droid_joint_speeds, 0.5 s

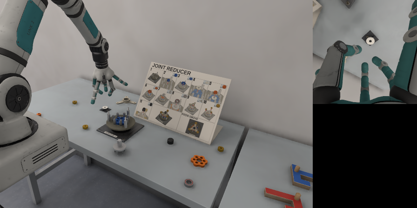R joints -16 32 103 -1 35 -64, 620 164 110, 18 4 -98, 15 99 7, 35, tips 0 -25 146, 112 -36 130, 15 21 145, -15 21 145, -109 -36 132. Torso joints 664. Base. Camera -175 -571 565, 79 43 -43, 50 -86 5

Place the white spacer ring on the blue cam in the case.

[-0.02, 0.36, -0.40, 0.02, 0.36, 0.23, 0.75, 0.000, 0.000, 0.000, 0.000, 0.000, 0.000, 0.000, 0.000, 0.000, 0.000, 0.000, 0.000, -0.004, -0.001, -0.002, 0.000, 0.000, 0.000, 0.000]
